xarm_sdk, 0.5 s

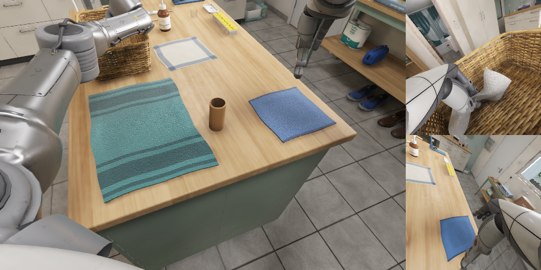R 623 21 246, 0 0 -100, 100 0 0, 104, tips 9 -10 133, 25 112 135, 7 113 135, -11 113 131. L 717 707 59, 14 19 -97, 51 -86 -10, 4, tips 16 -33 134, 26 -52 135, 8 -55 136, -11 -52 132. Camera 127 34 511, 59 26 -77, 41 -91 0
right.set_servo_cartesian([622.7, 20.6, 245.6, -179.9, 0.1, 90.0])
right.set_gripper_position(850)
right.move_thumb(8.8, -9.9, 133.1)
right.move_index(24.9, 112.2, 134.9)
right.move_middle(6.5, 112.7, 135.3)
right.move_ring(-11.4, 113.1, 131.3)
left.set_servo_cartesian([716.9, 706.9, 59.0, -174.3, -12.6, 29.4])
left.set_gripper_position(31)
left.move_thumb(15.7, -33.5, 134.4)
left.move_index(25.8, -52.1, 135.1)
left.move_middle(8.4, -54.7, 136.3)
left.move_ring(-10.9, -52.3, 131.6)

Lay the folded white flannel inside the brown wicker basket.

right.set_servo_cartesian([622.8, 20.6, 245.5, -179.9, 0.1, 90.0])
left.set_servo_cartesian([737.5, 687.8, 42.0, -181.6, -14.5, 30.1])
left.set_gripper_position(0)
left.move_thumb(21.7, -79.6, 111.4)
left.move_index(17.7, -28.4, 122.3)
left.move_middle(4.8, -38.9, 127.3)
left.move_ring(-11.2, -46.1, 128.9)
